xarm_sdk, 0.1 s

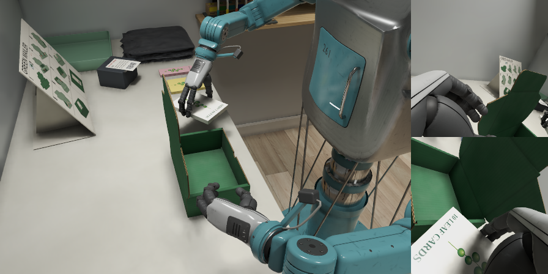R 440 -198 117, 0 0 -100, 78 62 0, 96, tips 15 -12 123, 21 102 125, 4 102 126. L 490 258 221, -24 -89 -38, -95 30 -8, 31, tips 15 -24 124, 21 -69 125, 4 -70 125. Base. Camera 640 700 722, -19 -76 -62, -97 25 -1
right.set_servo_cartesian([440.0, -198.0, 117.1, -179.8, 0.0, 128.5])
right.set_gripper_position(850)
right.move_thumb(15.2, -12.4, 122.8)
right.move_index(21.1, 102.2, 125.0)
right.move_middle(4.1, 102.3, 125.6)
left.set_servo_cartesian([490.4, 257.9, 221.3, -167.8, -67.0, -118.5])
left.set_gripper_position(272)
left.move_thumb(14.8, -24.0, 124.3)
left.move_index(21.1, -69.4, 125.0)
left.move_middle(4.2, -70.0, 125.3)
base.move(0.0, 0.0, 0.0)

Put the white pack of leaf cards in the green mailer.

right.set_servo_cartesian([444.7, -156.6, 119.1, -179.8, 0.0, 115.0])
right.set_gripper_position(754)
right.move_thumb(15.9, 12.0, 126.7)
right.move_index(20.5, 85.8, 127.9)
right.move_middle(4.3, 94.7, 126.3)
left.set_servo_cartesian([490.3, 258.1, 221.3, -167.8, -67.0, -118.5])
left.set_gripper_position(276)
left.move_thumb(14.9, -23.6, 124.4)
left.move_index(21.1, -69.5, 125.0)
left.move_middle(4.2, -70.2, 125.4)
base.move(-0.2, 0.0, 0.0)
